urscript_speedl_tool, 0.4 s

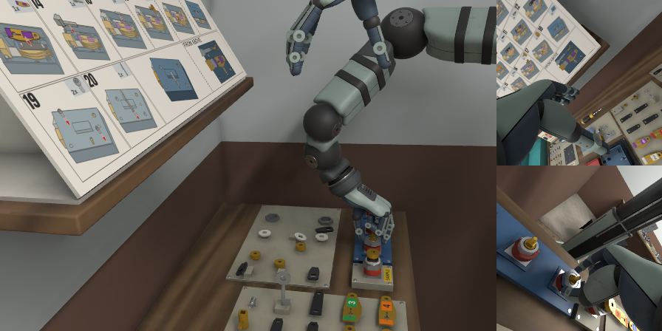R 218 475 843, 0 100 0, 93 -1 -36, 16, tips 13 20 104, 13 59 105, 5 38 52, -8 36 47. L 100 86 560, 0 100 0, 100 0 -9, 81, tips 13 10 103, 18 -89 104, 3 -89 105, -11 -90 102. Base. Camera 1320, -2 34 94, 100 6 0

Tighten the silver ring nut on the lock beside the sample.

speedl(in_tool([-0.004, -0.002, -0.003, 0.02, 0.00, -1.90]), a=5) # right
rq_move(192) # right
set_thumb([0.001, -0.010, 0.001]) # right
set_index([-0.001, 0.010, 0.001]) # right
set_middle([0.000, 0.000, 0.000]) # right
set_ring([0.000, 0.000, 0.000]) # right
speedl(in_tool([-0.004, -0.002, 0.001, 0.00, 0.00, 0.00]), a=5) # left
rq_move(0) # left
set_thumb([0.000, 0.000, 0.000]) # left
set_index([0.000, 0.000, 0.000]) # left
set_middle([0.000, 0.000, 0.000]) # left
set_ring([0.000, 0.000, 0.000]) # left
set_base([0.000, 0.000, 0.000])
